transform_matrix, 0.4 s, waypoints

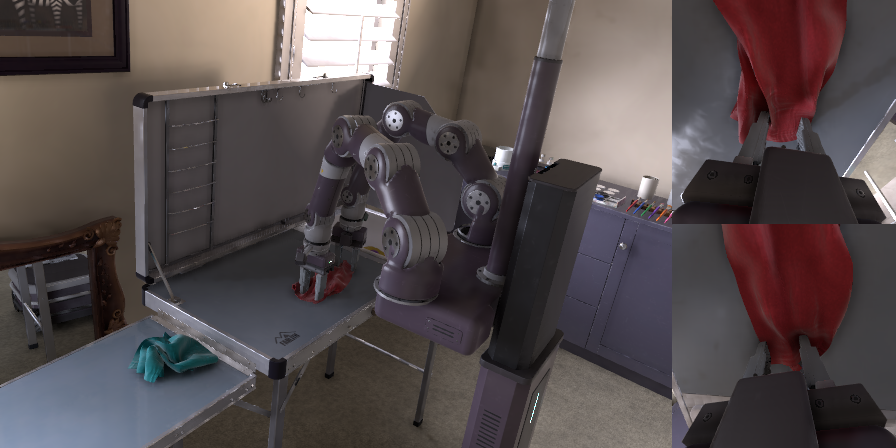R 450 -204 805, 0 0 -100, 95 32 0, 40. L 418 3 805, -1 0 -100, -100 -1 1, 39. Base. Camera -389 1166 1580, 51 -78 -37, -81 -58 11
right matrix: -0.323 0.947 0.000 0.450 0.947 0.323 0.001 -0.204 0.001 0.001 -1.000 0.805; gripper: 0.040
left matrix: 0.010 -1.000 -0.006 0.418 -1.000 -0.010 0.002 0.003 -0.002 0.006 -1.000 0.805; gripper: 0.039
base: 0.000 0.000 0.000

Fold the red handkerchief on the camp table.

right matrix: -0.323 0.947 0.000 0.450 0.947 0.323 0.002 -0.204 0.001 0.001 -1.000 0.799
left matrix: 0.011 -1.000 -0.010 0.418 -1.000 -0.011 0.004 0.003 -0.004 0.010 -1.000 0.801
